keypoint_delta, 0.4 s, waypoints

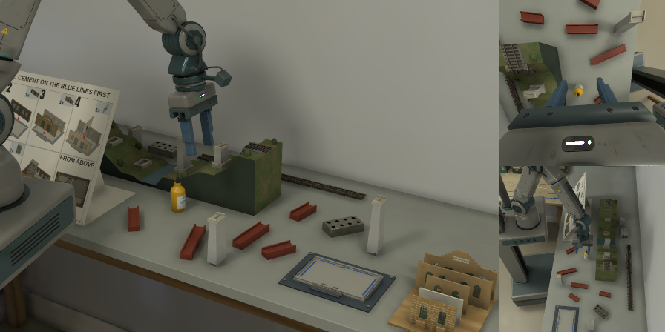R -92 608 1510, 14 99 -8, -49 0 -87, 56. Camera 788, 1 40 92, 100 -2 0

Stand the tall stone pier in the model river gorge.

R556509332464505516464503516
